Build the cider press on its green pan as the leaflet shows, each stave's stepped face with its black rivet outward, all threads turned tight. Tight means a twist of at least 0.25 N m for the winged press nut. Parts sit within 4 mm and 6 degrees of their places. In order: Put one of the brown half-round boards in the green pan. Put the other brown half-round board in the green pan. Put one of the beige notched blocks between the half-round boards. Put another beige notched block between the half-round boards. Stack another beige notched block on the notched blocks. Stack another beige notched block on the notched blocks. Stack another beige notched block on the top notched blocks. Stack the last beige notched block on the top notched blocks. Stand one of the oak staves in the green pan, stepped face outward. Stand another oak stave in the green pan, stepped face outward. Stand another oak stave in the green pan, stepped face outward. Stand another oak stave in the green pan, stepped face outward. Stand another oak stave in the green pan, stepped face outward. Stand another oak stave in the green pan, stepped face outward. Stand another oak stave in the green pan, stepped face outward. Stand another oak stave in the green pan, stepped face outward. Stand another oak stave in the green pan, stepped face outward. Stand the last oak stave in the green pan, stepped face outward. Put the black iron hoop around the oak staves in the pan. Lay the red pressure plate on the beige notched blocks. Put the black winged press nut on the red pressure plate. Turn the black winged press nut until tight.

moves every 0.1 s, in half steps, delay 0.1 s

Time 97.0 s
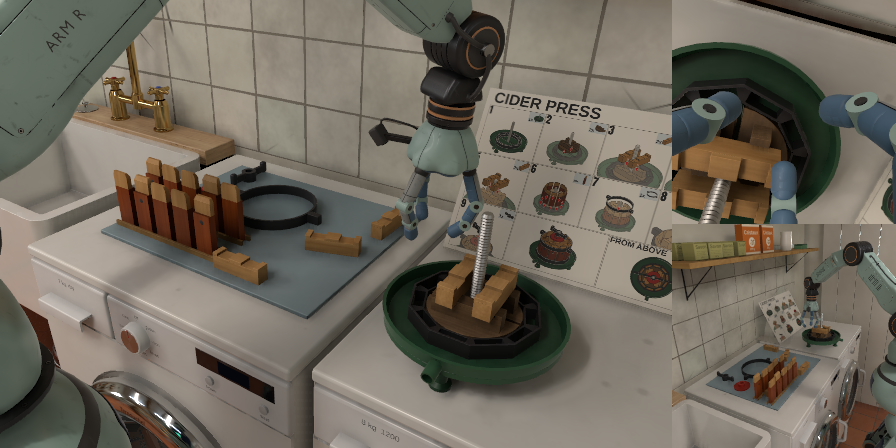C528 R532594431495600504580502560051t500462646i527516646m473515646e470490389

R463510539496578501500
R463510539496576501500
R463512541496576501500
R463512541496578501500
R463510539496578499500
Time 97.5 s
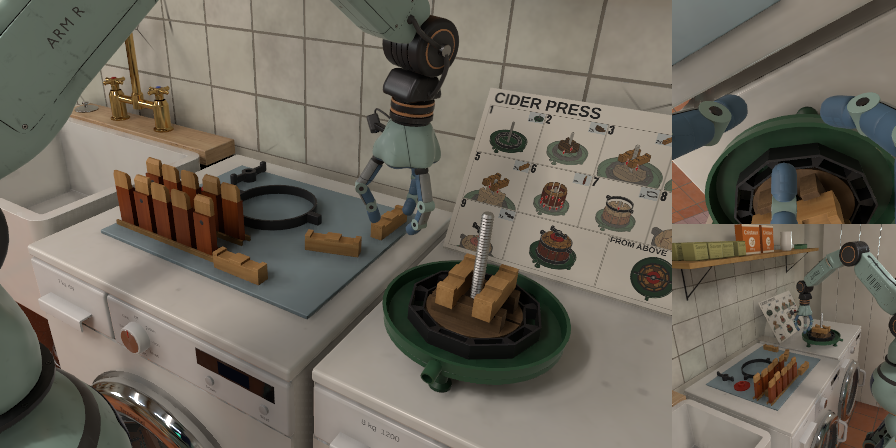C528 R522597442496600503600504492052t500466647i529517646m470517646e466490395

R463510541496578499500
R463510541498576500500
R463510541498576500500
R461510539498578500500
R461510541498578500500
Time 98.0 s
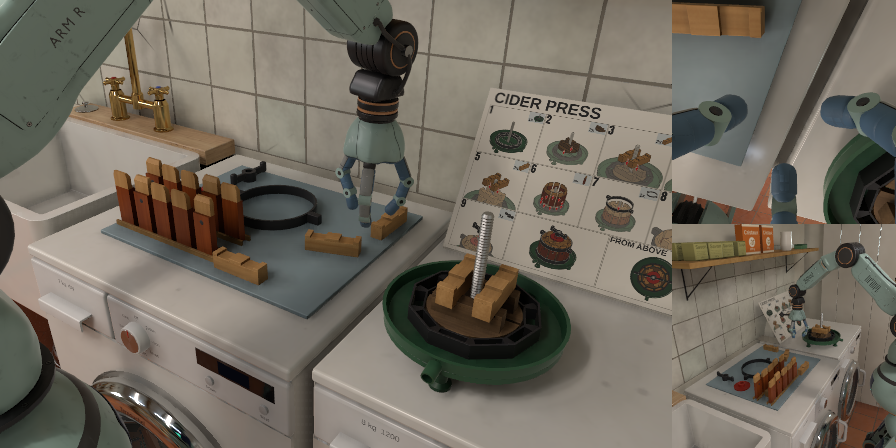C528 R512600453498600502569503428052t500466647i529517646m470517646e461491401

R463512541498578500500
R465512540498576498500
R466512536498572498500
R469518532498562500500
R476528526498552500500
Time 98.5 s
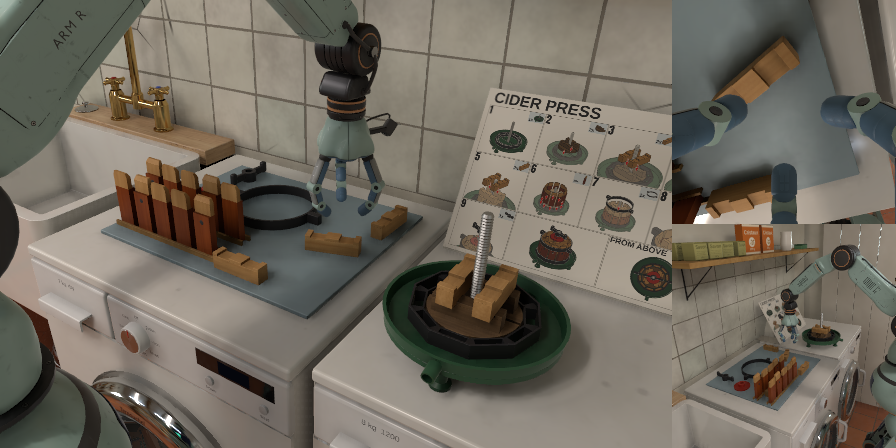C528 R502603464500600501504501400052t500466647i529517646m470517646e457493407

R484538517500534500500
R492538511500518500500
R497526504500508500500
hold
hold
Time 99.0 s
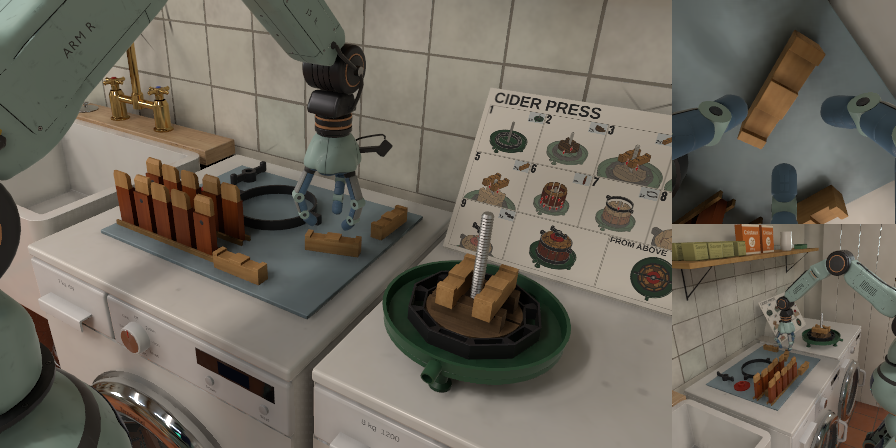C528 R498611469500600500476500403052t500466647i529517646m470517646e457498412

hold
R500518500
R500534500502500500500
R500542500
R500542500
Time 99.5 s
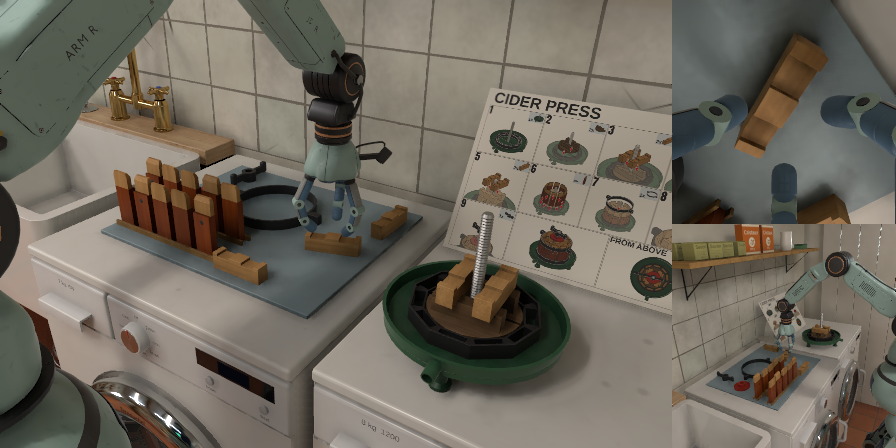C528 R498614469500600500475500403052t500466647i529517646m470517646e458500413

R500536500
R500526502
R500514500
hold
hold
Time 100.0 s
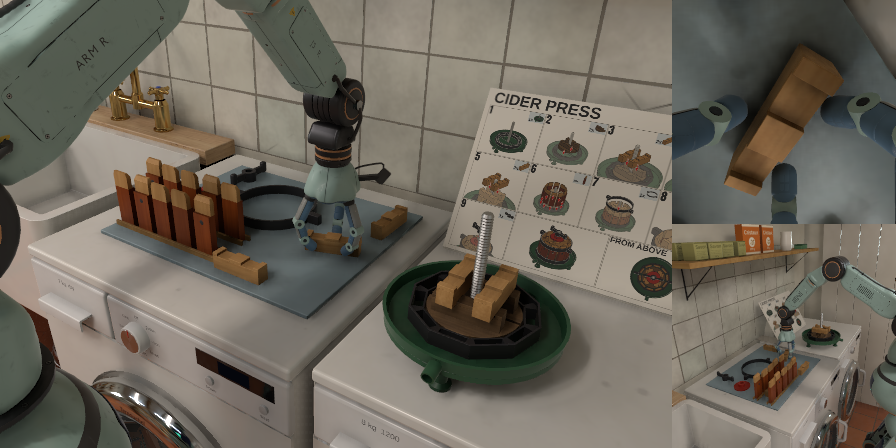C528 R498623469500600501475501403052t500466647i529517646m470517646e460505415

hold
Rt500504502i497498501m503498501
hold
hold
Rt500505501i496497500m504498500
Rt500506500i496497500m504497500
